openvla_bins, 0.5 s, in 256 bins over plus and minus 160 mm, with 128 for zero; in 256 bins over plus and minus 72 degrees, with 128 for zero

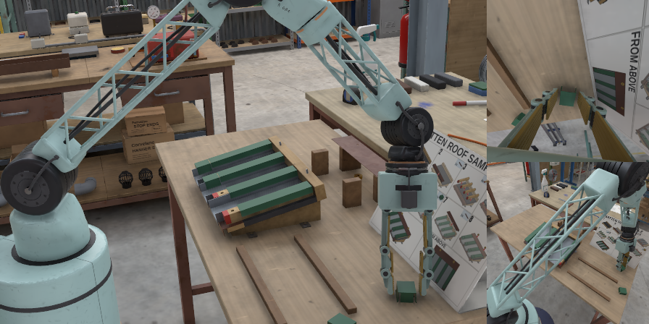R 355 262 1375, 1 100 4, 99 0 -16, 55. Base. Camera 816, -6 -92 -38

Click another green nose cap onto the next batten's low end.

128 128 128 128 128 128 39 128 128 128
